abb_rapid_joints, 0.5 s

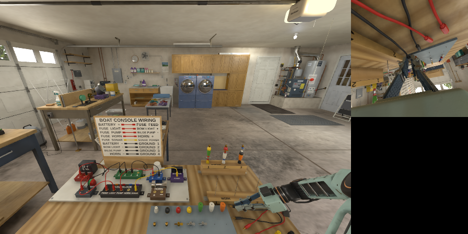R joints 62 55 23 90 26 70 43, 457 -183 46, 17 76 -62, -98 22 0, 11. Torso joints 324. Base. Camera 13 136 681, 94 1 -34, 1 -100 0
MoveAbsJ [62.0,54.5,22.6,89.8,25.9,69.9,42.9], vmax, fine, tool0;
g_MoveTo 10.6;
Set_torso [324.0];
Set_base [0.0,0.0,0.0];

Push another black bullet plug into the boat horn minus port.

MoveAbsJ [61.2,44.7,23.0,87.4,21.4,78.8,47.2], vmax, fine, tool0;
g_MoveTo 0.0;
